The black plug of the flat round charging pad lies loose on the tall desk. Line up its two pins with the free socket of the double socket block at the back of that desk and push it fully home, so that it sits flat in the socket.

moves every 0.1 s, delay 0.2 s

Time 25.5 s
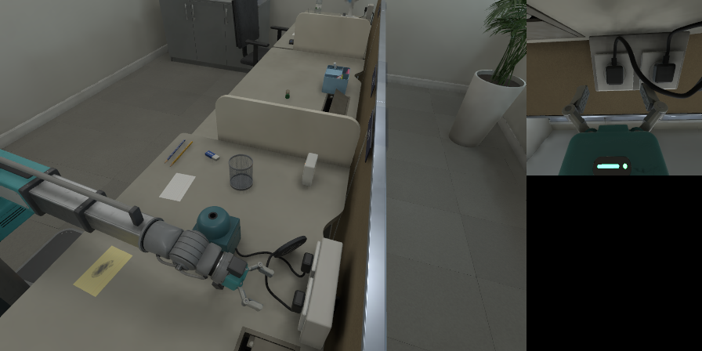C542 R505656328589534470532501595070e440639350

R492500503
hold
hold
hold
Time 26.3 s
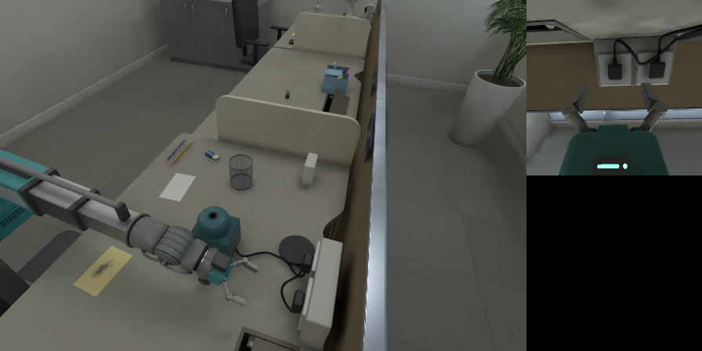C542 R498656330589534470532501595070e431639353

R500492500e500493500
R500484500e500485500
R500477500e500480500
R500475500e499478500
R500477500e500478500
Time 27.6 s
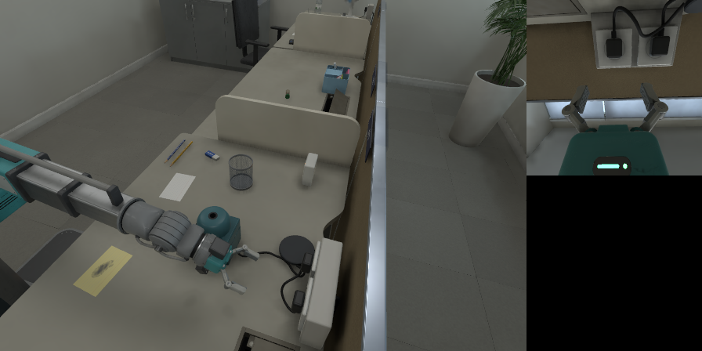C542 R498643330589534470532501595070e431626353

R515501508484494506460
R518501510480492509460
R521502513478490510463
R522503516476489511500
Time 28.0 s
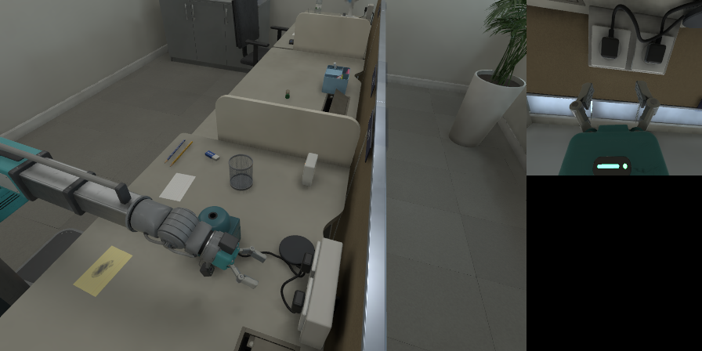C542 R504643333589535470522525594050e437626356

R522503518475489512500
R521503520475490512500
R520504521476490512500
R519505521476489513500
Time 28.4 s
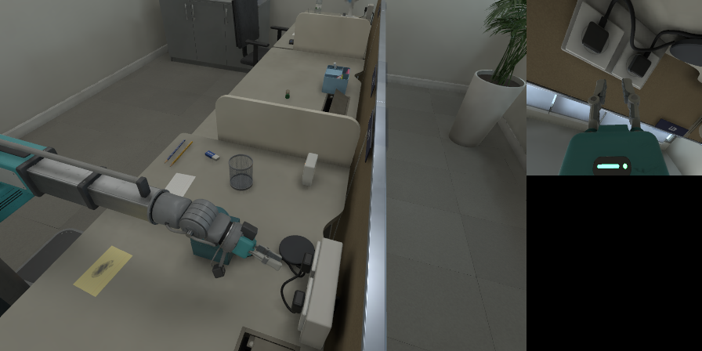C542 R512644340588538470503556583021e444626360

R517506521476489513500
R516506522477490514500
R514507522477490515500
R513508521477490515500
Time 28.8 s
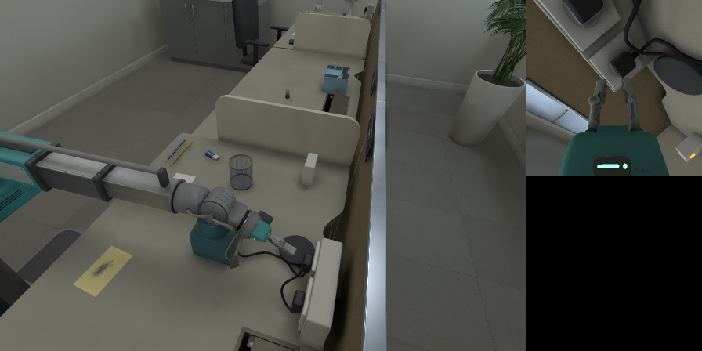C542 R520647350585543469479581555021e453626369

R511508519478490516500
R509509518478491517500
R506509515478492518500
R504509513479493519500
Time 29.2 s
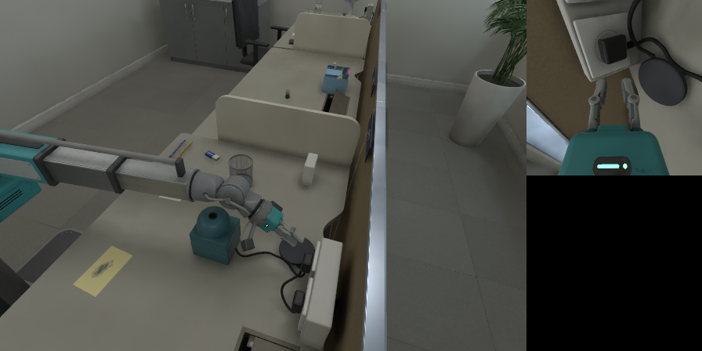C542 R525650359579550465454587519021e461626378

R502510508480494521500
R501510505481495522500
R499509501483496523500
R498508497484497524500
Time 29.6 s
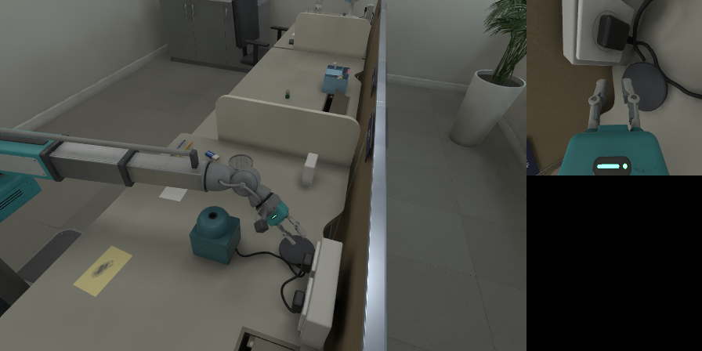C542 R526654363567558455430570487021e468626387

R497508494485497525500
R498508492487498525500
R498506490490499523500
R499504491492499521500
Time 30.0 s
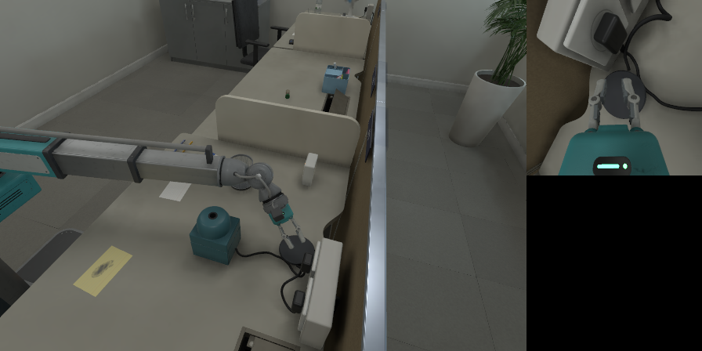C542 R525658361544567440410531468021e479626392

R500502493495499517500
R501502495497500512500
R501501497498500506500
R500500499
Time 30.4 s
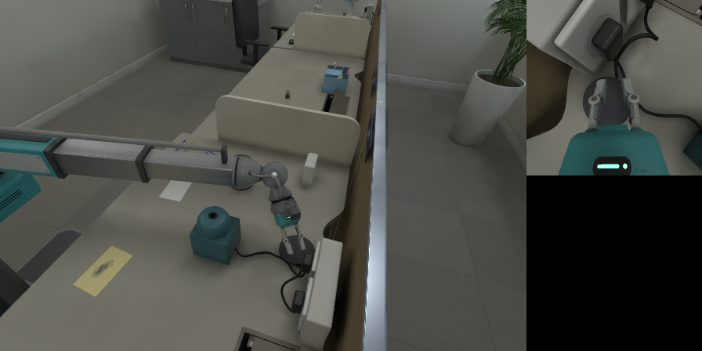C542 R525660358529570434406506465021e486626392

hold
hold
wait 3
R502503497503500501500
R503507494506500502500
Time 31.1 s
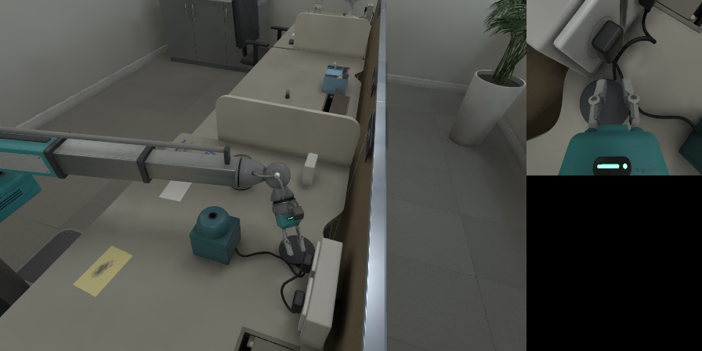C542 R525660358526570433406502465021e488626392

R503509491508500502500
R503510491509500503500
R504510491509500503500
R504509491508500503500
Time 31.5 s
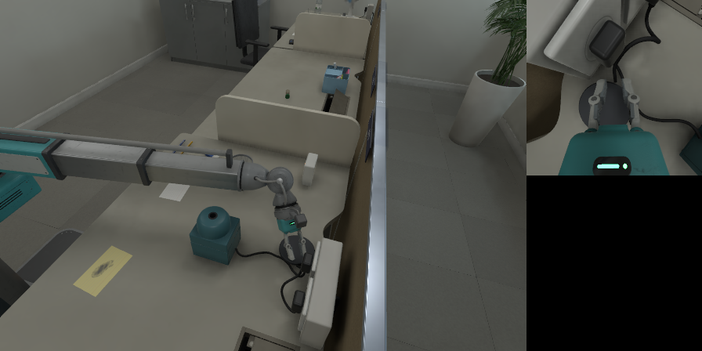C542 R526662355525575439406503465021e490626387

R502507493507500503500
R502506494506500502500
R501504496505500502500
R501503497503500501500
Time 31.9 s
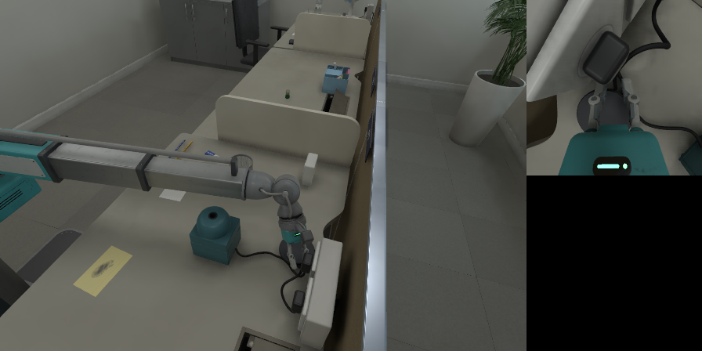C542 R528666352521583448406502466021e493626380

hold
R500500500
R500500501500500500479
hold
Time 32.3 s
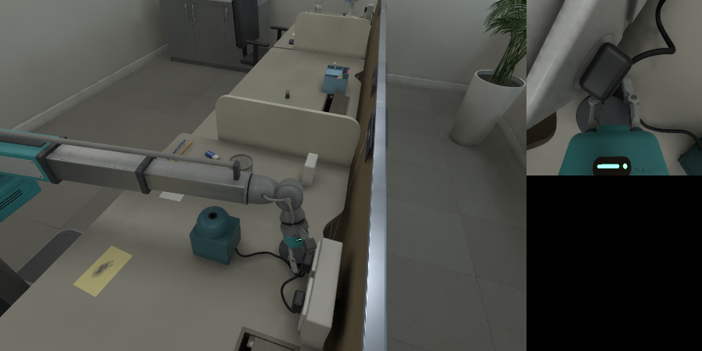C542 R528668350519586452406502466021e495626376

R500500500
hold
hold
hold
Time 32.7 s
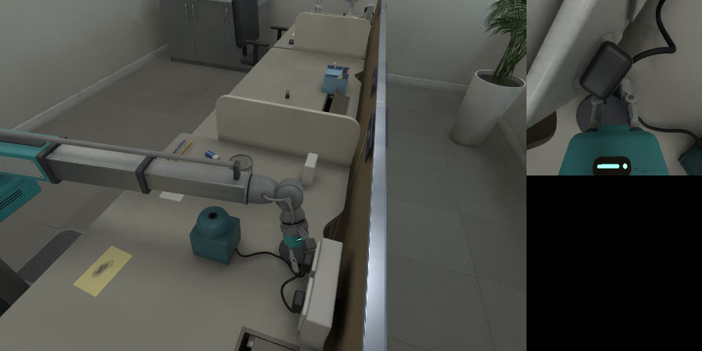C542 R528668350519586452406502466012e495626377

hold
hold
hold
hold
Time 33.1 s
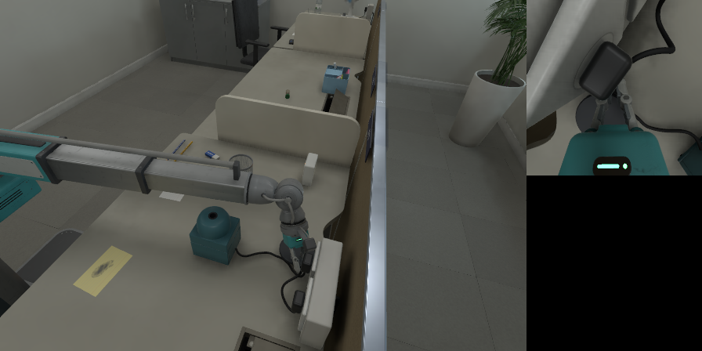C542 R528668350519586452406502466005e495626377

R498499501499500500500
R495498502498500499500
R493496503496500499500
R493495503495500499500
R492494503495500498500
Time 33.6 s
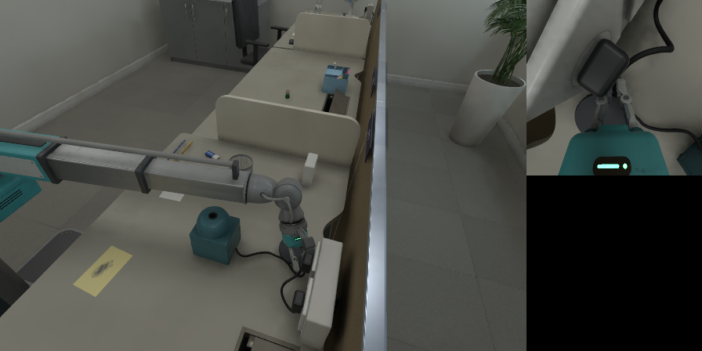C542 R527667351520585451406502466005e494626377

R490493502494500497500
R489491502492500497500
R490490501491500497500
R489489501491500497500
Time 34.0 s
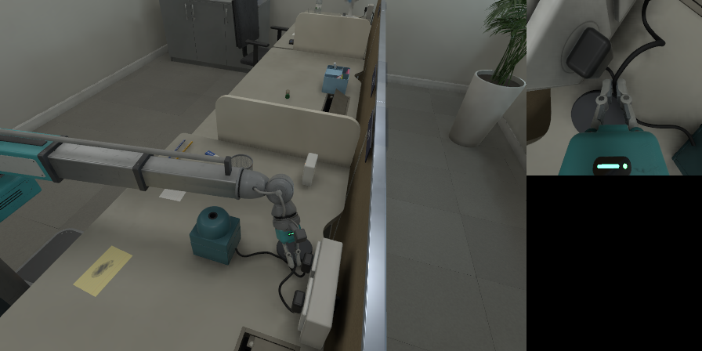C542 R523664352523579443406502465005e487626383

R489487500490500497500
R488486499489500496500
R488486498490500496500
R488486497490500497500
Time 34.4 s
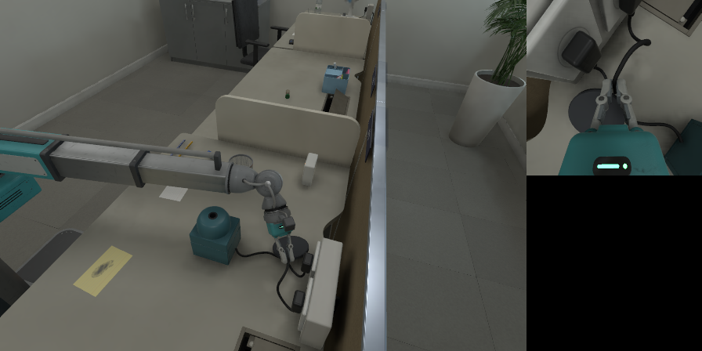C542 R519659352527569433406502465005e480626387

R489486497490500497500
R490486497491500497500
R490486496491500497500
R491488496492500497500
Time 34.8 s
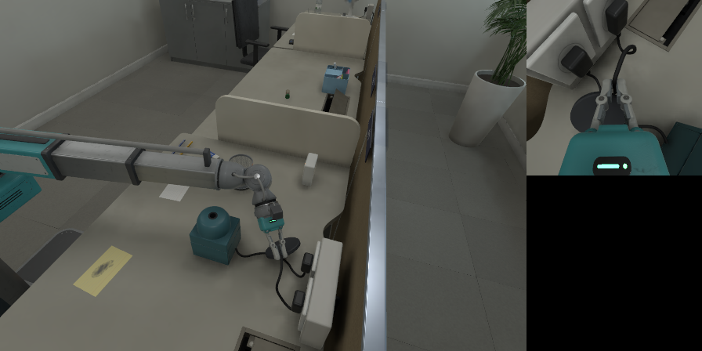C542 R514655351530559425407503465005e475626389

R491488497493500497500
R492489497494500498500
R493491497494500499500
R494492497495500499500
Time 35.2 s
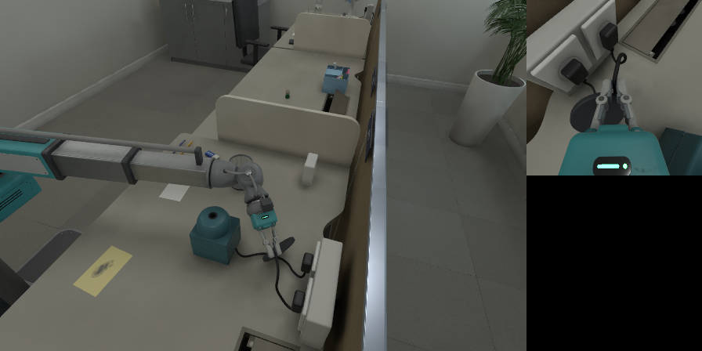C542 R510650349533549419407503464005e470626390

R495493498496500499500
R496495498497500499500
R496496499
hold
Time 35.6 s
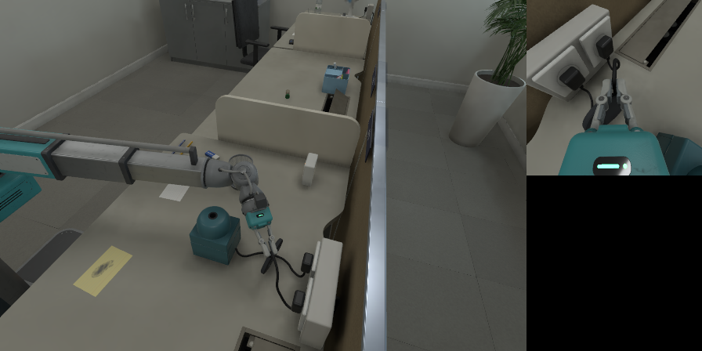C542 R508647347534542416407503464005e467626390

R499498500
hold
hold
hold
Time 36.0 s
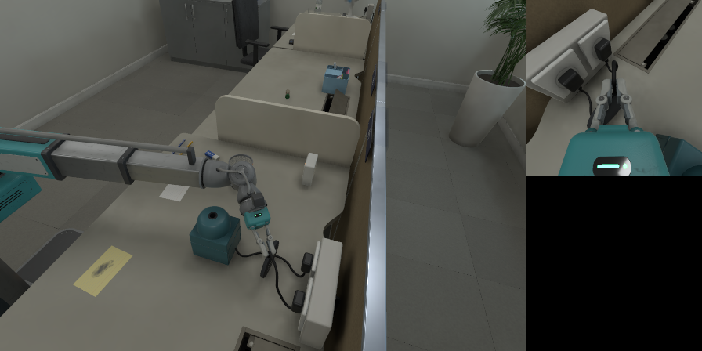C542 R507646347534541415407503464005e466626390

R500497501499501499500
R500495501498501498500
R499495502497500499500
R499495501497500499500
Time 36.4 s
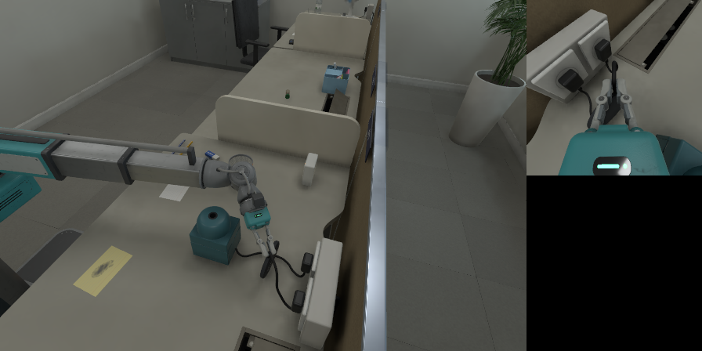C542 R507646347534541415407503464005e466626390

R501495500497500499500
R503496499
R505496498498500499500
R506497495
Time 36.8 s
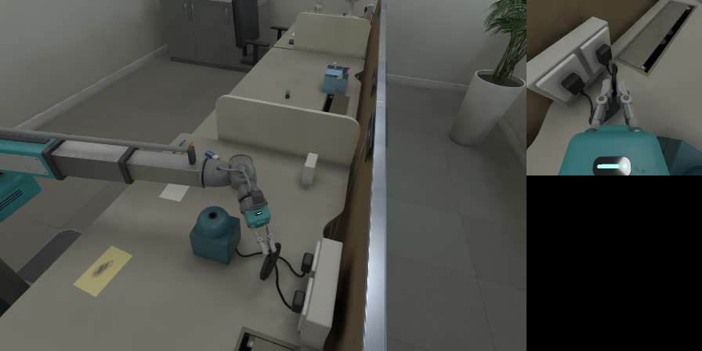C542 R507644347534537414407503464005e466626391

R507498494
R506498495
R505498496
R504499497
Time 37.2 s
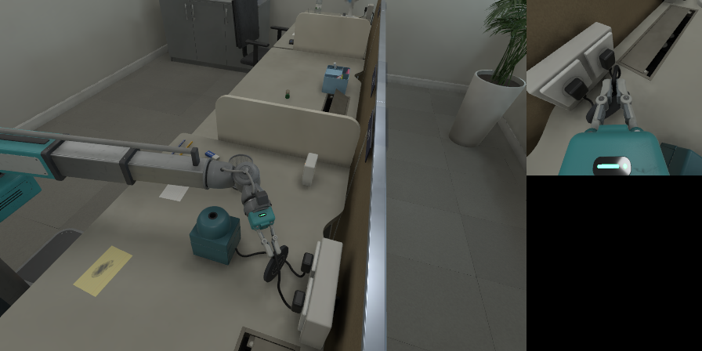C542 R510643344535536413407504464005e469626389

hold
hold
hold
hold
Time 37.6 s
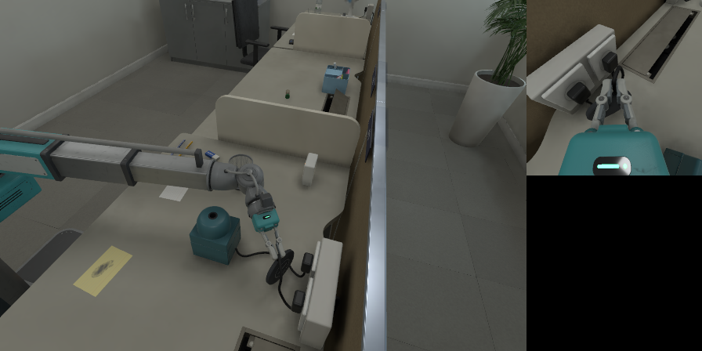C542 R512643343535536413407504464005e471626388

hold
hold
hold
hold
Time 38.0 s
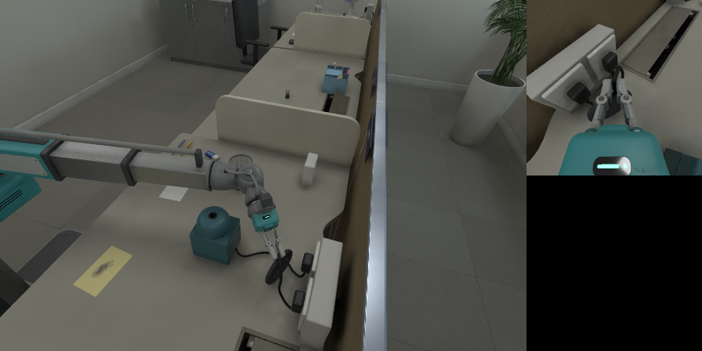C542 R512643343535536413407504464005e471626388

hold
hold
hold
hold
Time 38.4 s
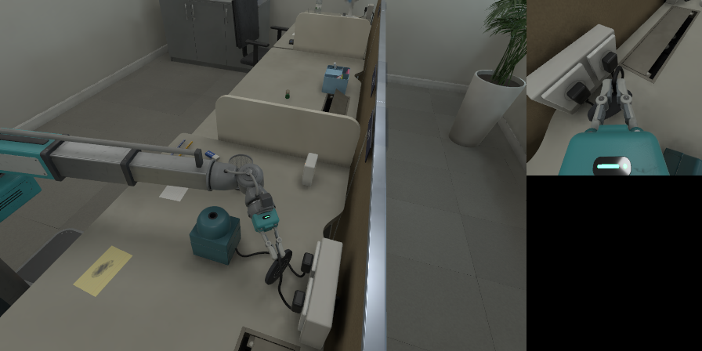C542 R512643343535536413407504464005e471626388

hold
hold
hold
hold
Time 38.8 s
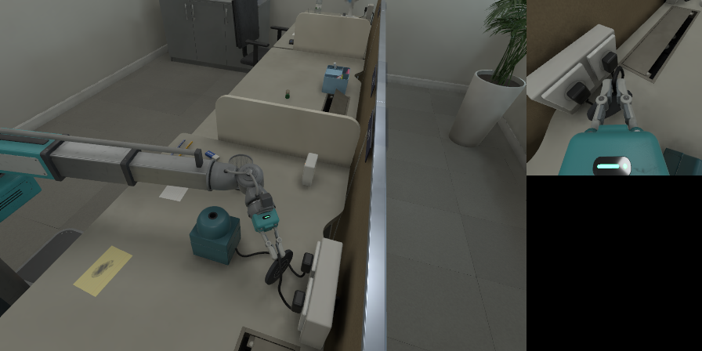C542 R512643343535536413407504464005e471626388

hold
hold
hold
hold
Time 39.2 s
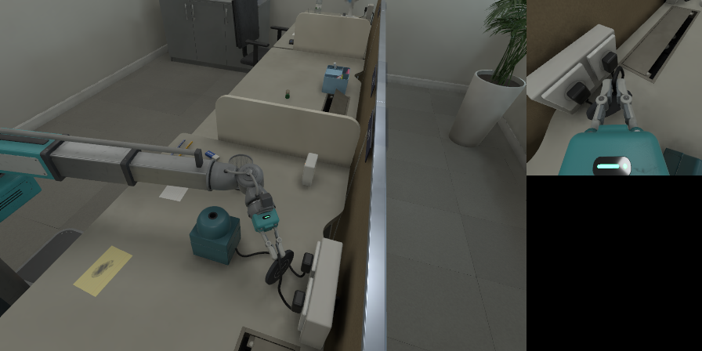C542 R512643343535536413407504464005e471626388

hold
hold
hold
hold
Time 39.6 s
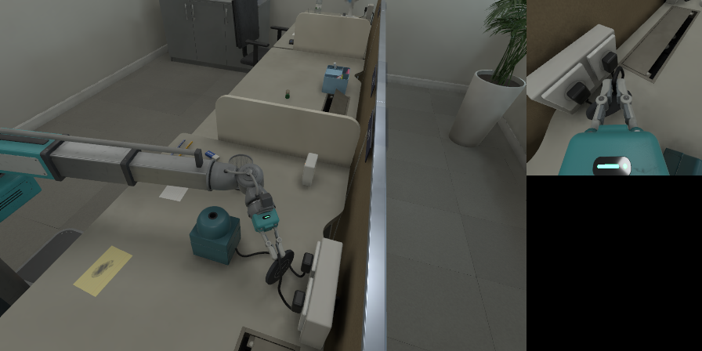C542 R512643343535536413407504464005e471626388

R499498499
R500499496
R501499494
R501499493
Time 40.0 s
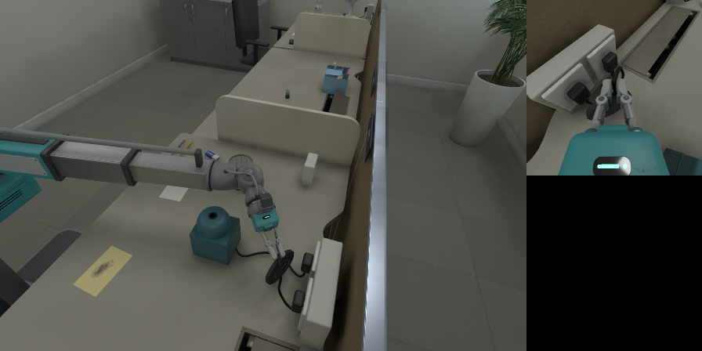C542 R512643343535535413407504464005e471626388

R500500495
R499501497501500501500
R496502503501500501500
R493503508502500501500
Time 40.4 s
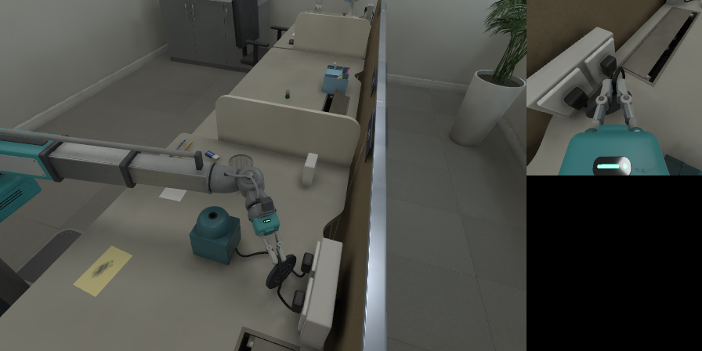C542 R512643340534536413407504464005e471626385

R490503512502500501500
R489503514502500501500
R489504517503500501500
R491505518504500501500
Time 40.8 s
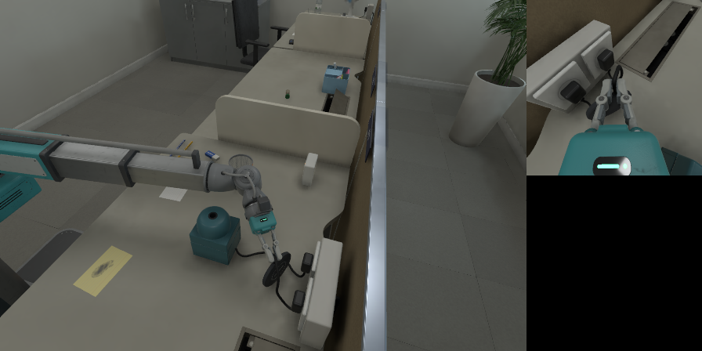C542 R510645343534539414407503464005e469626387

R497509519505500501500
R504512519507500502500
R512516516509500503500
R519519512510500503500
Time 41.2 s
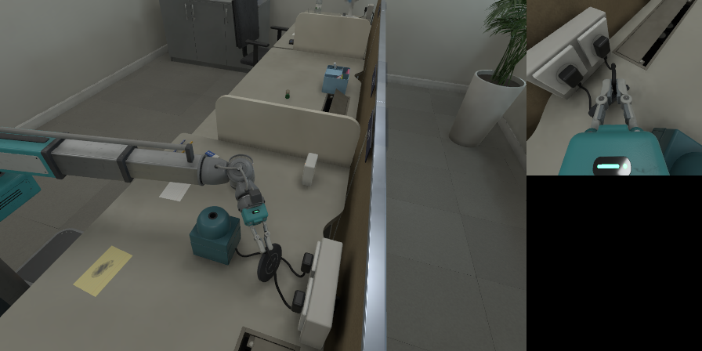C542 R505646351533543416406503465005e465626395

R523519507511500503500
R527522502513500503500
R503503498499500500500
R505504499500500500500
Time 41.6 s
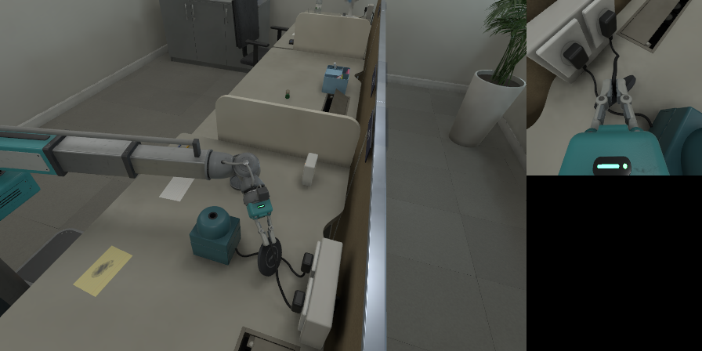C542 R508650357530553421406501465005e470626397

hold
R497498498
hold
hold
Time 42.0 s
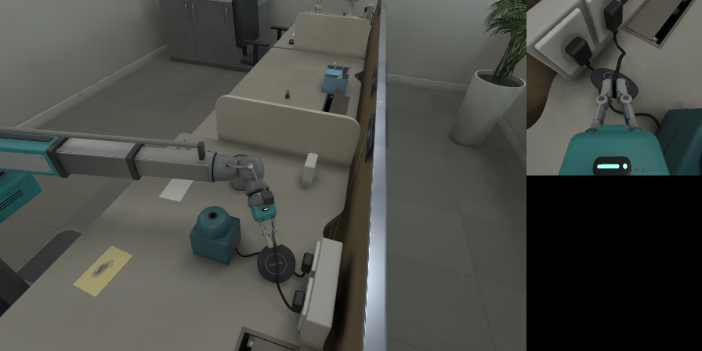C542 R510653357530554422406502465005e471626396

hold
hold
hold
R501499502500501499500
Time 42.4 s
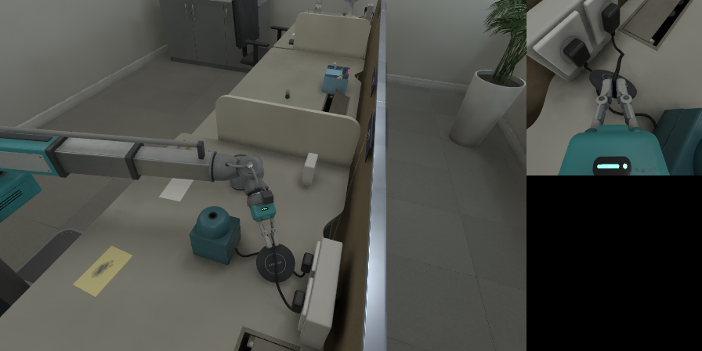C542 R510652357529553421406500465005e471626397

R503499503500502499500
R505499503500502499500
R505499504501503498500
R504499504501503498500
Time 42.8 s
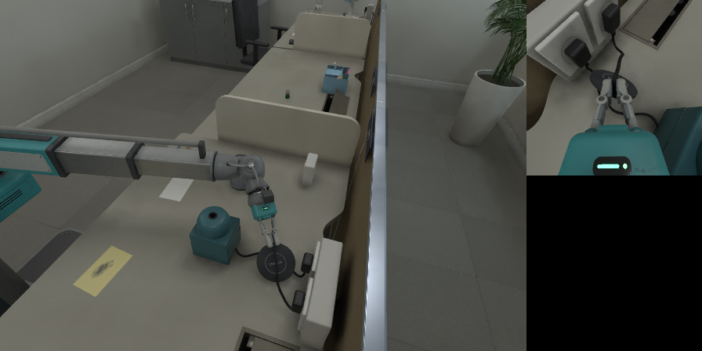C542 R511652357529553420406501467005e473626397

R504499503500504499500
R505499503500504500500
R505500503500504500500
R504500503500504500500
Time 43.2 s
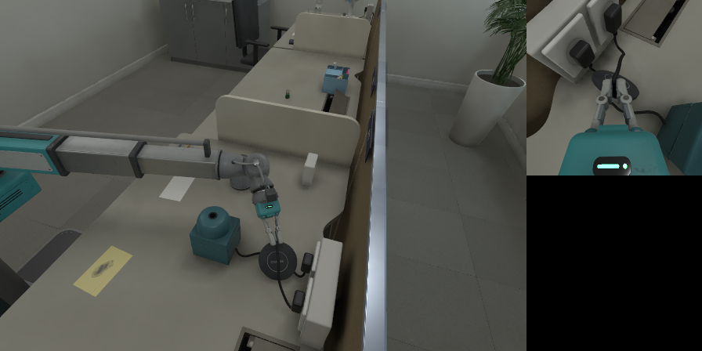C542 R513651358526553419404503472005e476625399

R505500503500505500500
R505500503500505500500
R505500502500504500500
R505501502501504500500
